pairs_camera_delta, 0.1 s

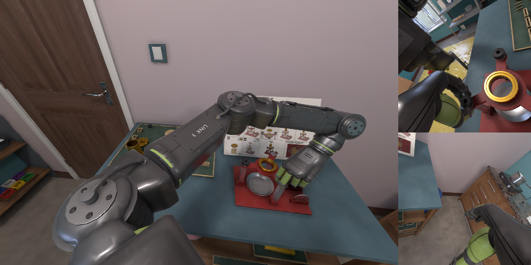R 496 291 150, 0 79 62, 77 -39 50, 96, tips 15 -12 123, 21 106 124, 4 106 125, -13 107 122, -28 104 102. L 280 156 490, 1 79 61, 88 -29 37, 16, tips 16 -33 123, 25 -64 125, 5 -62 125, -10 -43 56, -22 -42 51. Base. Head 51 38. Camera 574, 0 -79 -62

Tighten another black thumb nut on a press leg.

R: position x=+0 y=+0 z=+0 | L: position x=-1 y=-1 z=+0 rotation rx=+0.6 ry=+8.3 rz=+7.3 grip=-16 thumb thumb_x=-8 thumb_y=-29 thumb_z=-13 index index_x=-3 index_y=+17 index_z=-6 middle middle_x=+1 middle_y=+17 middle_z=-9 ring ring_x=+0 ring_y=+1 ring_z=+0 little little_x=+1 little_y=+0 little_z=+0 | base forward=+0 left=+0 turn_left=+0.0
